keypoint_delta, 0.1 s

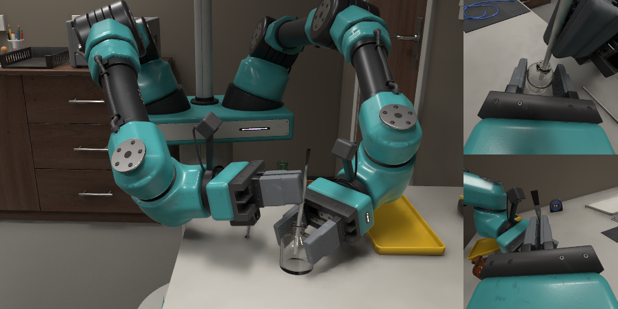R 81 245 579, 92 -19 -35, -35 -1 -94, 5. L 91 320 575, -74 31 -60, -63 0 78, 46. Camera 361, 0 33 95, 100 0 0

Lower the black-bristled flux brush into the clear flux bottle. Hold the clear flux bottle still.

R499509499500507496504507504 L500500500506500492494500507
